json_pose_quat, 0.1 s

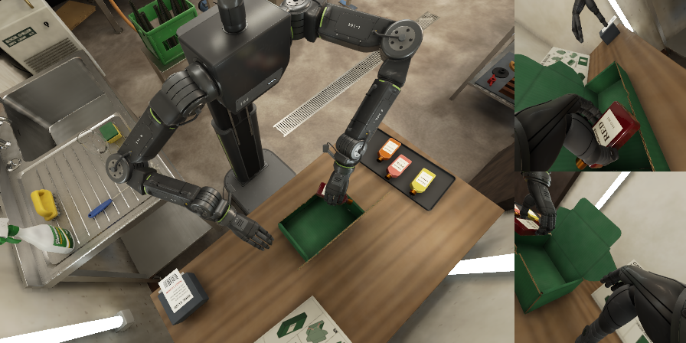R 424 -292 172, 32 10 -94, 89 29 34, 81, tips 13 -11 103, 18 89 104, 4 90 105, -11 90 102, -24 88 86. L 484 -2 117, 13 6 -99, -32 95 1, 47, tips 13 -8 105, 17 -68 105, 3 -68 105, -11 -67 102, -23 -63 92. Base. Camera 584 -332 945, -38 21 -90, 65 75 -10
{"right": {"position": [0.424, -0.292, 0.172], "rotation": [0.102, 0.578, 0.798, 0.139], "gripper": 0.081, "thumb": [0.013, -0.011, 0.103], "index": [0.018, 0.089, 0.104], "middle": [0.004, 0.090, 0.105], "ring": [-0.011, 0.090, 0.102], "little": [-0.024, 0.088, 0.086]}, "left": {"position": [0.484, -0.002, 0.117], "rotation": [0.067, -0.161, 0.985, 0.017], "gripper": 0.047, "thumb": [0.013, -0.008, 0.105], "index": [0.017, -0.068, 0.105], "middle": [0.003, -0.068, 0.105], "ring": [-0.011, -0.067, 0.102], "little": [-0.023, -0.063, 0.092]}, "base": [0.000, 0.000, 0.000]}

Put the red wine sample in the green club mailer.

{"right": {"rotation": [0.101, 0.578, 0.798, 0.139], "thumb": [0.012, -0.011, 0.103], "index": [0.018, 0.088, 0.105]}, "left": {"position": [0.492, -0.042, 0.118], "rotation": [0.069, -0.096, 0.993, 0.009], "gripper": 0.032, "thumb": [0.013, -0.032, 0.101], "index": [0.018, -0.055, 0.104], "middle": [0.003, -0.060, 0.104], "ring": [-0.011, -0.064, 0.102]}}
